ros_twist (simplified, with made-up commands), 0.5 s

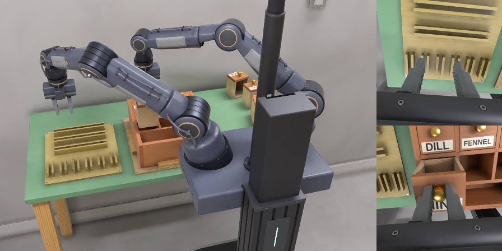R 375 300 248, 0 0 -100, -2 -100 0, 18. L 407 606 205, 0 0 -100, -1 -100 0, 40. Base. Camera -1039 509 1147, 78 -21 -59, -26 -97 0

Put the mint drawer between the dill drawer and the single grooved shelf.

right_twist: {linear: {x: 0.000, y: 0.000, z: -0.038}, angular: {x: 0.00, y: 0.00, z: 0.00}}
right_gripper: {position: 0.000}
left_twist: {linear: {x: 0.000, y: 0.000, z: 0.000}, angular: {x: 0.00, y: 0.00, z: 0.00}}
left_gripper: {position: 0.040}
cmd_vel: {linear: {x: 0.000, y: 0.000}, angular: {z: 0.000}}
